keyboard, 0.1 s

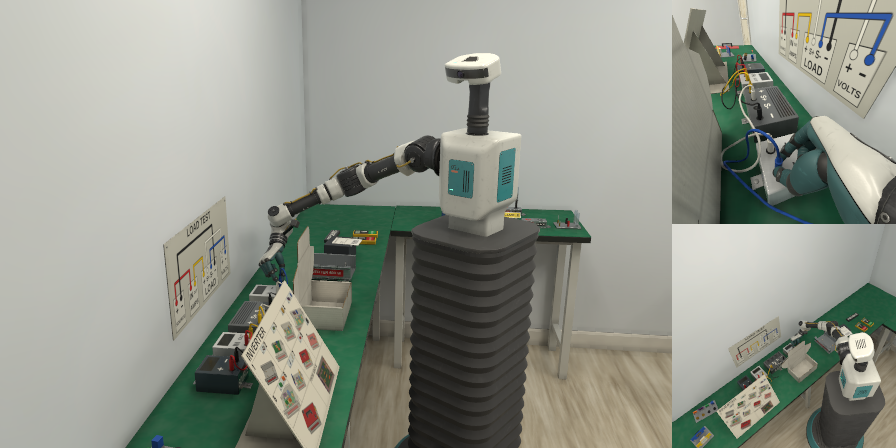R -210 830 2021, 34 83 -45, -72 -7 -69, 0, tips 13 37 124, 17 57 126, 7 45 63, -10 43 56, -22 42 50. Base. Camera 920, 0 30 96, 100 1 0

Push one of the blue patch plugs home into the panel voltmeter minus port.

> f1 i1
